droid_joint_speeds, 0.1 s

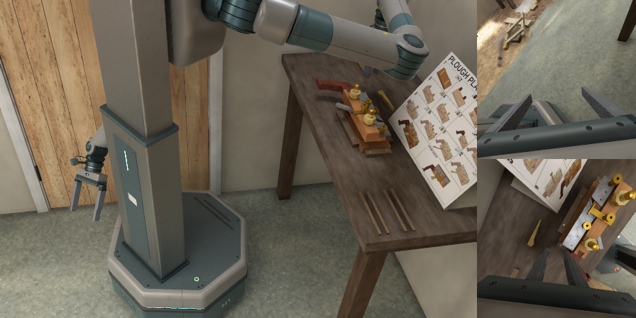R joints 66 49 -71 95 -104 93 147, 616 -336 940, -2 0 -100, -97 23 2, 38. L joints -4 -6 128 37 127 42 100, -256 251 392, -56 -31 -77, -17 95 -26, 128. Torso joints 794. Base. Camera -753 -1030 1845, 53 51 -67, 71 -70 3

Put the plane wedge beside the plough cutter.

[-0.04, -0.42, -0.01, -0.87, -0.22, -0.19, 0.24, 0.70, 0.00, 0.00, 0.00, 0.00, 0.00, 0.00, 0.00, 0.00, 0.000, 0.000, 0.000, 0.00]
